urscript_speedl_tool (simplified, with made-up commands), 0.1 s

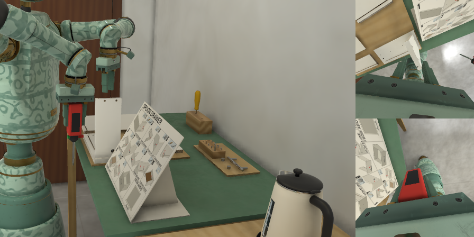R -307 393 1225, -5 100 5, -89 -2 -45, 42. L -244 336 1492, 1 100 1, -28 1 -96, 40. Base. Camera 644, 2 28 96, 100 -7 0

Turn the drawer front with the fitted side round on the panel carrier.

right: speedl(in_tool([0.000, 0.000, 0.000, 0.00, 0.00, 0.00]), a=5)
right: rq_move(181)
left: speedl(in_tool([0.009, 0.006, 0.013, 0.00, -0.01, -0.71]), a=5)
left: rq_move(152)
set_base([0.000, 0.000, 0.00])
